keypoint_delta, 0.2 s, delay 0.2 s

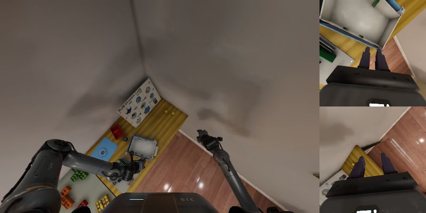R 311 847 100, 9 93 36, 26 33 -91, 48. L -128 908 -86, 27 94 20, 96 -28 4, 20. Base. Head 0 69. Camera 1845, 0 93 36, 100 0 0

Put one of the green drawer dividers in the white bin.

R500500500501500500501500500 L423502425482494540488498514 B500500500
